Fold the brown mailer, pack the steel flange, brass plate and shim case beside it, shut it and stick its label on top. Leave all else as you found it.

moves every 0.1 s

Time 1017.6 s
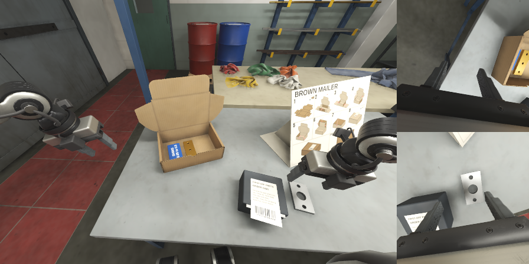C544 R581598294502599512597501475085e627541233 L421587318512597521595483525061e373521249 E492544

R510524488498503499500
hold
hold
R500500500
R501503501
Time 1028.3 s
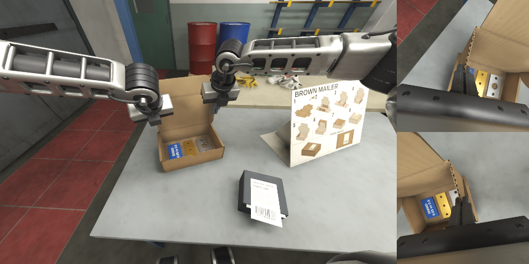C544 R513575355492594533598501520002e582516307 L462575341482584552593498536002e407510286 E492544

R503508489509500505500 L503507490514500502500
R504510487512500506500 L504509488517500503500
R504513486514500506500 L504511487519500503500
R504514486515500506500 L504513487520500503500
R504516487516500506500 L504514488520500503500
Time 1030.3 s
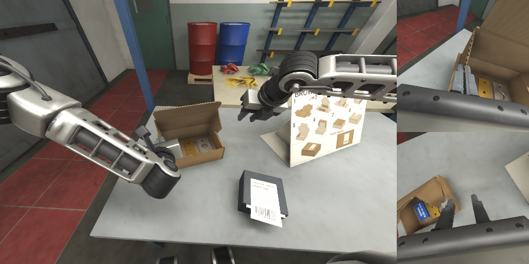C544 R540573343487588545599515501034e611520285 L465586330473542587594494533002e422522295 E492544

hold
R503486518496511502507e490488509
R505471535492522505515
R501463543491527507500
R494464541491528507507
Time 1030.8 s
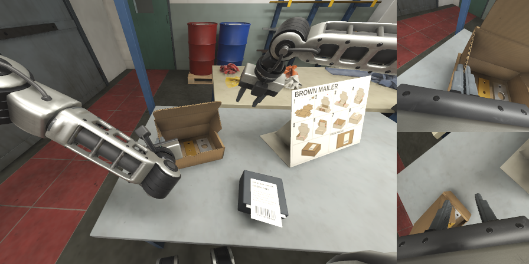C544 R541562357493592539593520469056e604515291 L465586330473542587594494533002e422522295 E492544

R484465537491528506500
R473467532492527506507
R461473523492527506500
R453479514492527506507
R447488502492527506500
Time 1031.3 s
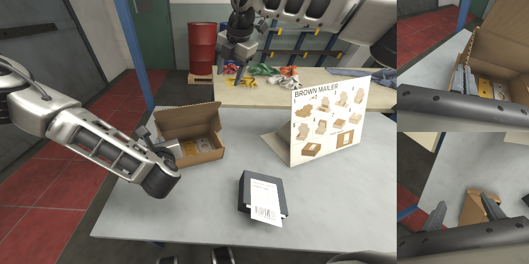C544 R522547369498597524563520425070e577506306 L465586330473542587594494533002e422522295 E492544

R445495492492527507500
R446501484492527506500
R447504479492525506500e460497504
R449508475495515504500
R455510472
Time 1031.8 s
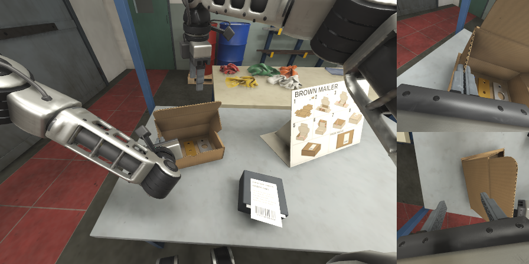C544 R494549359497599513528513405070e554504309 L465586330473542587594494533002e422522295 E492544

R477514465500501500500
R500517461
R511519467499500500500
R509521476498499500500
R505525484495500499500
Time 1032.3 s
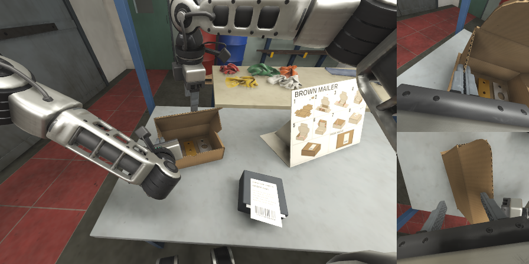C544 R493558343497599512528512405070e561505309 L465587330473541587594494532002e423522295 E492544

R504528489493500498500
R503530493493499498497 L500499500
R502530496494499498494
R501528500494500498500
R501525503493500498493
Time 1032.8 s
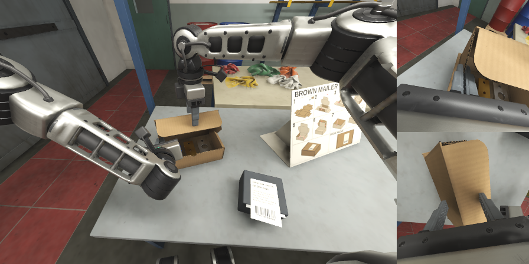C544 R493572340501600498528498404057e559512312 L465587330473541587594494533002e423522295 E492544

R500522505493500498500
R499518508494500498494 L500499499501501498518
R499514508 L500498497
R499513506499499499500 L500496493500501497513
L502492483496499496500e497491498
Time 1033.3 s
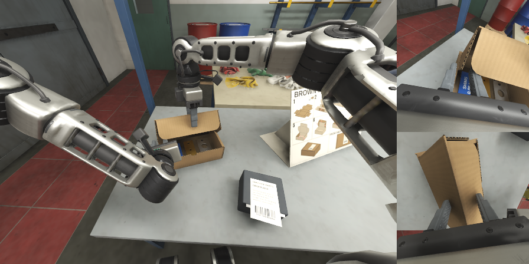C544 R493576343503599490528490405052e554517313 L464586328474542587594492532026e422522295 E492544

R500512503502500500497 L502489475492498494500e499482496
R501512501505500501500e508499500 L496491480490498493500e487479492
R502514497509500503495e515496499 L489494490488498493503
R503515494513500504497 L485498496486498493500
R504516491515500504500 L485499497485499494500
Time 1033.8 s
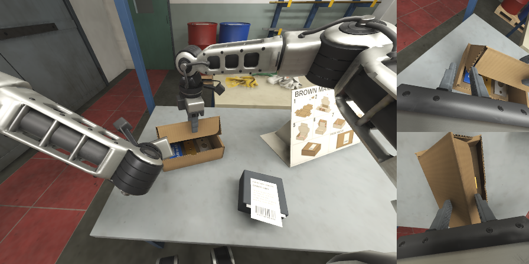C544 R493581341499600505528505404048e559516313 L460582321477562575592489538029e413513290 E492544

R504517492516499504500 L485498498486499494500
R504517494516499505495 L485497498486498494500
R504519494516500505500 L481497498487497494500
R504521493515500504500 L477498498489497494503
R504522494512499503500 L474499498491497494500
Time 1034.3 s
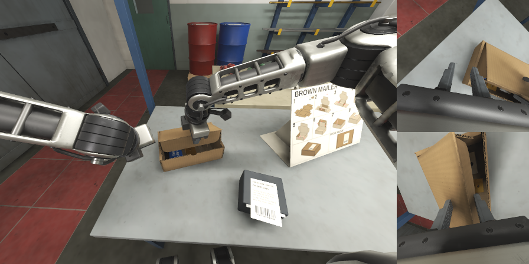C544 R494590336490594533526535410044e567515311 L450581319483580558589488544032e396510278 E492544

R504522494508499502514 L475498499492497494500
R505519491498500499500 L485499499494497497500
R505513489489500496508 L495499500498499499500
R505513488484500495500 L500500500
R504514490483500495503 L500500500500500500500
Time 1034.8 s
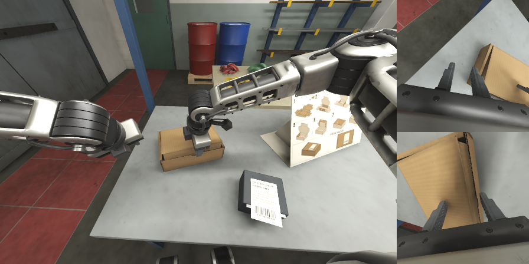C544 R496598331494597522527523407070e568519312 L445580319485584552587487547032e388510270 E492544

R503514492483499495500
R502513495484499495500
R501508497490500497500
R501501499
R501486499498500499500
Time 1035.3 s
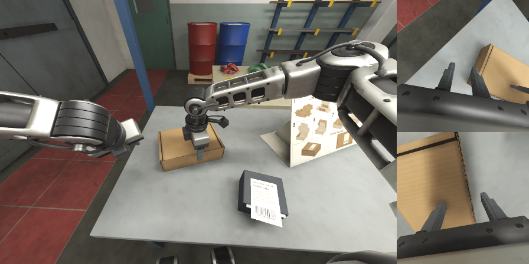C544 R497601329499600505528505404070e565523313 L445580319485584552587487547032e388510270 E492544

R500471501498497499493e500484498
R498469508499485499500e499484498
R497477515499472499492
R496483519499466499500
R496484519500465499493
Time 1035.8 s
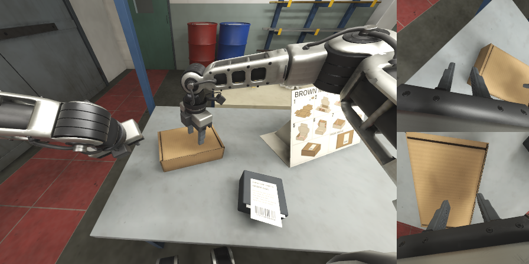C544 R496588335499600502563502423048e564518312 L445581319485584552587487547032e388510270 E492544

R496484518500464499500
R496484519499464499493
R495485520499465500500
R494486520500465500492
R494487521500464499500
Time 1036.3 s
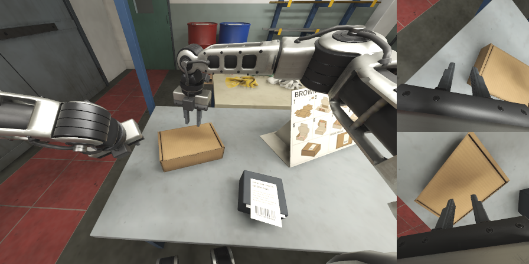C544 R493580346499600501597501477033e559518313 L445581319485584552587487547032e388510270 E492544

R494487521500464499493
R494488522500464499500
R494490521500467499500
R496494513500479500500
hold
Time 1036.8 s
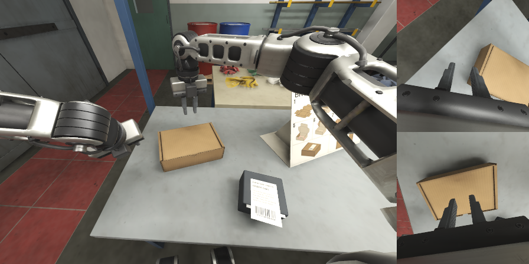C544 R491575355500600500596500528026e550519313 L445581319485584552587487547032e388510270 E492544

hold
R500500500501500500500
hold
hold
B499500500
B492500500
